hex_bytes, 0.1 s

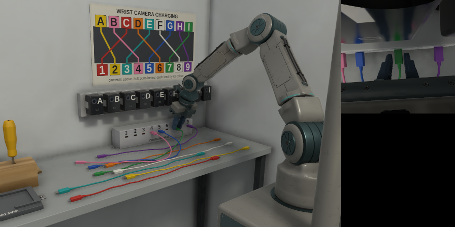R 33 339 1302, -27 90 34, 78 0 62, 22. Camera 401, 0 21 98, 100 -2 0

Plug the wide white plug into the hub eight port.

7F57FF7DB8168037CDBAD
